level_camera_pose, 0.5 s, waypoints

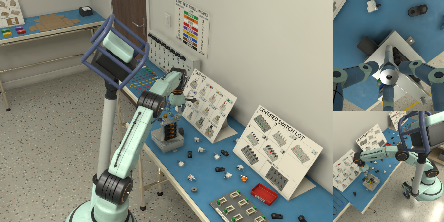R 52 1095 1603, -1 100 0, -72 0 -70, 35, tips 0 -26 147, 22 13 146, -22 13 147. Base. Camera 1284, 0 55 83, 100 1 0
R513774651499600500428500430035t500500500i500500500m500500500 B500500500

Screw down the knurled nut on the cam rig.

R513774651499600500428499430024t500505500i496498500m504498500
